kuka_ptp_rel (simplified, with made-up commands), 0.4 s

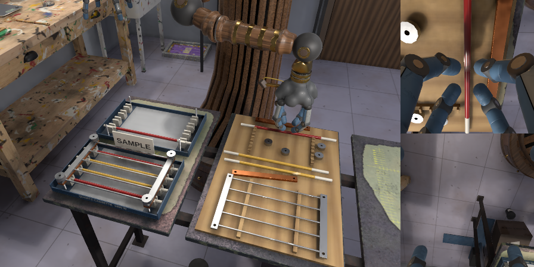R joints 84 65 -101 133 64 -100 -41, 462 -353 237, 0 0 -100, 0 100 0, 195, tips 0 -110 179, 109 0 179, 0 109 179, -109 0 179. L joints -16 51 118 119 -44 -89 -33, 283 571 53, 0 0 -100, -18 -98 0, 33, tips 0 26 179, 26 0 179, 0 -26 179, -26 0 179. Torso joints 490. Camera 1049 1027 730, -48 -59 -65, -77 63 -1

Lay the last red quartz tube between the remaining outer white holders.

L: PTP_REL {A1 0.19, A2 -0.42, A3 1.74, A4 -2.58, A5 1.10, A6 2.68, A7 0.41}
L: GRIP(31.3)
L: SET_thumb({thumb_x 0.0, thumb_y -1.9, thumb_z -0.1})
L: SET_index({index_x -2.3, index_y 0.1, index_z -0.1})
L: SET_middle({middle_x -0.1, middle_y 1.6, middle_z -0.1})
L: SET_ring({ring_x 1.6, ring_y -0.1, ring_z 0.0})
